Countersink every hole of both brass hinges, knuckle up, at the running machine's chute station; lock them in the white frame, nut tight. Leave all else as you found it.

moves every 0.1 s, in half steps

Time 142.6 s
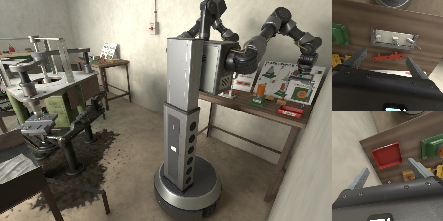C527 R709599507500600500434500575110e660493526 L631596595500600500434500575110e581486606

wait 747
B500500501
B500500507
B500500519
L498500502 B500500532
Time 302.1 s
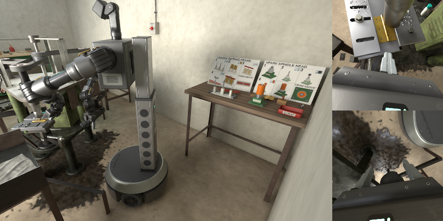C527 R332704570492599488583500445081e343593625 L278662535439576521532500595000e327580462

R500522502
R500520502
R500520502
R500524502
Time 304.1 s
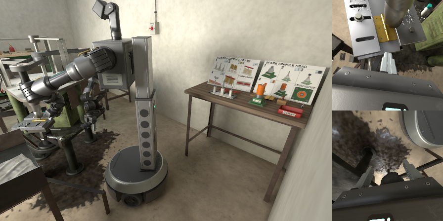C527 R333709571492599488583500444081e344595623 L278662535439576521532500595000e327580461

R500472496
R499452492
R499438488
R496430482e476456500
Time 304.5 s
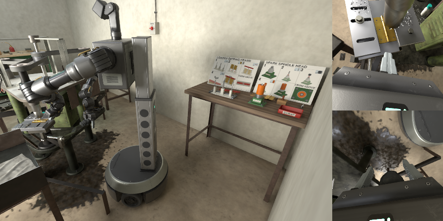C527 R332698569492599488583500444081e341589626 L277662535439576521532500595000e327580461

R496432480e475456492 L500504500
R496436476e477460486 L496518500
R496444474e479466486 L488534501
R496456476 L474532502
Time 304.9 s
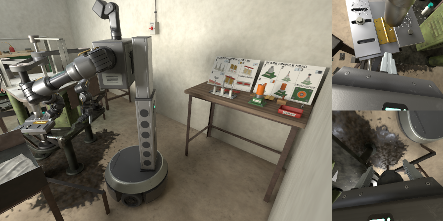C527 R331684565491599488583501444081e336581625 L277666535439577520532500595000e327581463

R496468480 L460518502
R497478486 L444506499
R497484488 L435506496
L446510499
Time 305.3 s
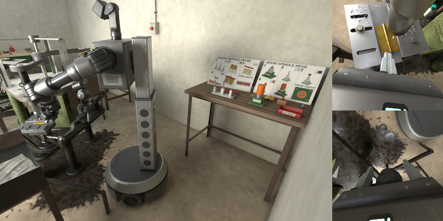C527 R331678561492599489583501444081e334577622 L266668535439577521532500595000e327582467

L466516499
L486520499
L496518498
L498512498
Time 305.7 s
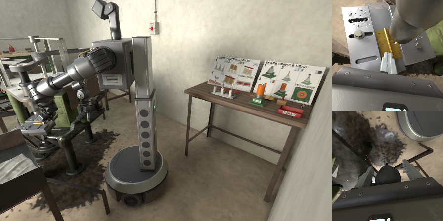C527 R331678561492599489583501444081e334577622 L262672535439577521532500595000e328584471

L498506498
L488506497
L475506494
L467506491
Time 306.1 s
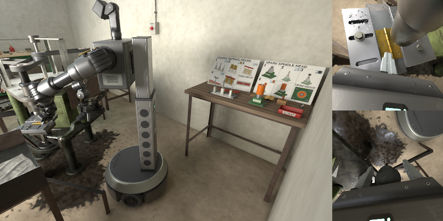C527 R331678561492599489583501445081e334577622 L260672534439576521532500595000e328584472

L465506491
L465506491
L469506491
L481506494
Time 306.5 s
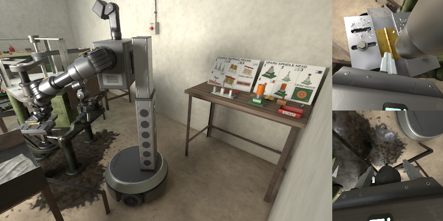C527 R331678561492599489583501445081e334577622 L253672533439576521532500595000e328584476

hold
hold
hold
hold
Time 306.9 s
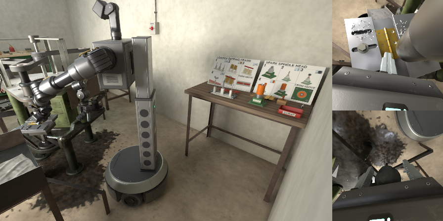C527 R331678561492599489583501445081e334577622 L252672533439576521532500595000e328584476

hold
hold
hold
hold
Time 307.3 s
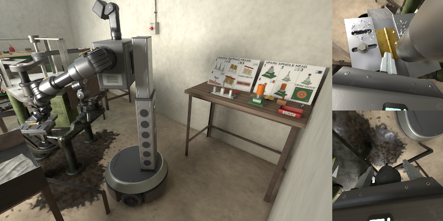C527 R331678561492599489583501445081e334577622 L252672533439576521532500595000e328584476

hold
hold
hold
hold
